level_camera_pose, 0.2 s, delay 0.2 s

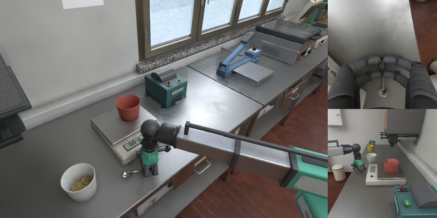R -55 761 505, -7 100 -2, 30 0 -95, 4, tips 18 -10 130, 18 9 130, -18 9 130, -18 -9 130. Camera 1618, 1 63 77, 100 -2 0
R486690376493600498530500405004t500500500i500500500m500500500r500500500

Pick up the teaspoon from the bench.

R486678376493600498530500405000t500504498i500493495m500494497r500508497
